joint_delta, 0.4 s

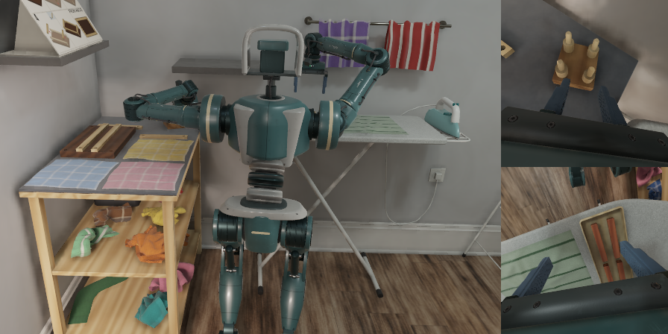R joints 143 35 -111 97 -47 97 -123, 389 -150 251, 0 0 -100, 0 100 0, 110. L joints 90 82 -83 117 -128 77 67, 494 449 87, 61 35 -71, 48 -88 -1, 46. Torso joints 244. Base. Camera -1487 -74 660, 92 8 -39, 10 -99 3

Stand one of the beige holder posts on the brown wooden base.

L491486497479494481492500 B500500500
